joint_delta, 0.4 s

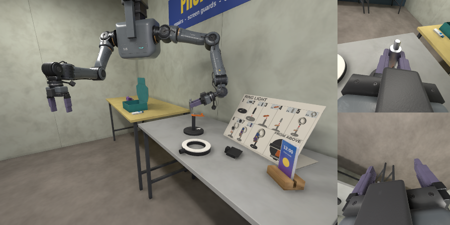R joints 33 -3 -4 66 1 -99 4, 610 -198 242, 0 0 -100, 0 -100 0, 94. L joints 9 81 -77 75 -7 72 23, 216 458 201, 15 -91 -38, -97 -20 10, 24. Torso joints 690. Base. Camera 1237 574 417, -93 -25 -25, -26 97 -3

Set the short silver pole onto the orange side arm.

R500500499500500500500500 L440456533406583598489476 B500500500
